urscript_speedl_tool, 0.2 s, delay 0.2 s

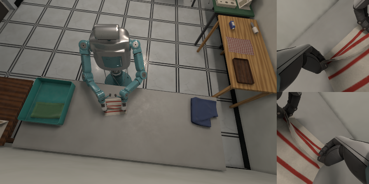R -262 1351 374, -2 98 19, 11 19 -98, 1, tips 16 39 123, 21 55 124, 4 55 125. L -75 1346 376, -2 99 14, -9 -14 99, 0, tips 16 -42 122, 20 -56 125, 4 -55 124. Base. Camera 2195, 6 92 38, 100 -6 0

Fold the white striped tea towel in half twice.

speedl(in_tool([0.000, 0.000, 0.000, 0.00, 0.00, 0.00]), a=5) # right
rq_move(254) # right
set_thumb([0.000, 0.000, 0.000]) # right
set_index([0.000, 0.000, 0.000]) # right
set_middle([0.000, 0.000, 0.000]) # right
speedl(in_tool([0.000, 0.000, 0.000, 0.00, 0.00, 0.00]), a=5) # left
rq_move(255) # left
set_thumb([0.000, 0.000, 0.000]) # left
set_index([0.000, 0.000, 0.000]) # left
set_middle([0.000, 0.000, 0.000]) # left
set_base([0.000, 0.000, 0.00])
